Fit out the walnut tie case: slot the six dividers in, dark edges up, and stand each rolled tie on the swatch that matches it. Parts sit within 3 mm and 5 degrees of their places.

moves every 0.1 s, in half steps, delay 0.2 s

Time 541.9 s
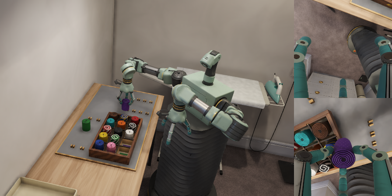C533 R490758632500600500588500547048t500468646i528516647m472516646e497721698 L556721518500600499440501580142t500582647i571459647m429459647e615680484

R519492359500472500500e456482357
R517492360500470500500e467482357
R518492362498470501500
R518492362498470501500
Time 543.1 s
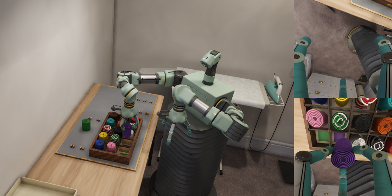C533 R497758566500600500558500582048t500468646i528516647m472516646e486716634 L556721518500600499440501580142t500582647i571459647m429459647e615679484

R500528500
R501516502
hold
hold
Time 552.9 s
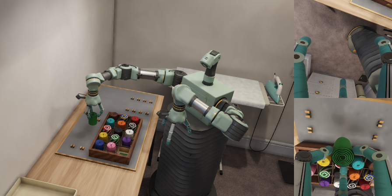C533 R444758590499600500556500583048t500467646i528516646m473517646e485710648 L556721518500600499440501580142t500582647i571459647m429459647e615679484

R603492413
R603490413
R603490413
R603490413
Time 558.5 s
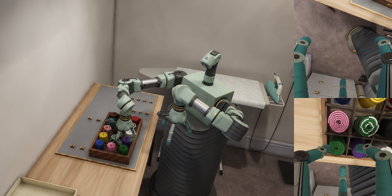C533 R493766552500600499555500583062t500461647i534519646m466519647e490721620 L557721518500600499440501580142t500582647i571459647m429459647e615679484

R477436599e482468581
R477438599
R477438599
R476436597
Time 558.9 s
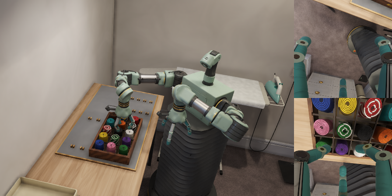C533 R489755568500600499555501583062t500461647i534519646m466519647e486714634 L556721518500600499440501580142t500582647i571459647m429459647e615679484

R479436598
R478438596
R480440595
R481446584501502502500
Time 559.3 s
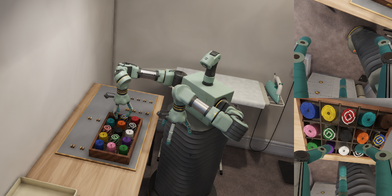C533 R485745584500600499555501583062t500461647i534519646m466519647e485708650 L556721518500600499440501580142t500582647i571459647m429459647e615680484

R484454571
R489468549
R495480531
R498488514
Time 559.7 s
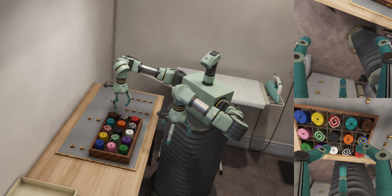C533 R481736598500600499556501583062t500461647i534519646m466519647e486701663 L556721518500600499440501580142t500582647i571459647m429459647e615680484

hold
R503496501
hold
hold
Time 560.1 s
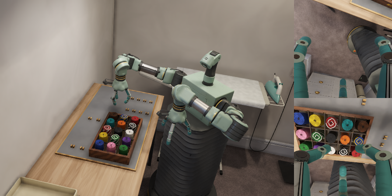C533 R481735600500600499556501583062t500461647i534519646m466519647e487700667 L556721518500600499440501580142t500582647i571459647m429459647e615680484

hold
hold
hold
R504498498
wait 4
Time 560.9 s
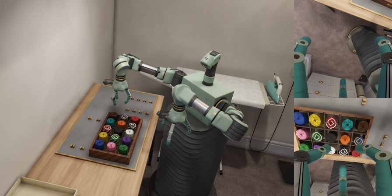C533 R481735600500600500556500583062t500461647i534519646m466519647e487700667 L556721518500600499440501580142t500582647i571459647m429459647e615680484

hold
hold
hold
hold
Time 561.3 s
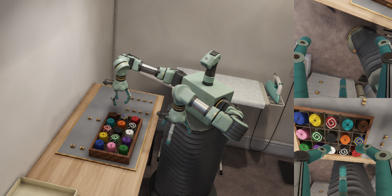C533 R481735600500600500556501583062t500461647i534519646m466519647e487700666 L556721518500600499440501580142t500582647i571459647m429459647e615680484

hold
hold
hold
hold
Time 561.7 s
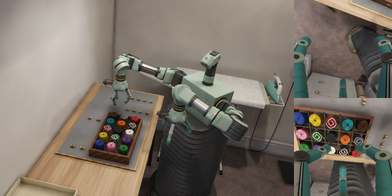C533 R481735600500600500556501583062t500461647i534519646m466519647e487700666 L556721518500600499440501580142t500582647i571459647m429459647e615680484

done
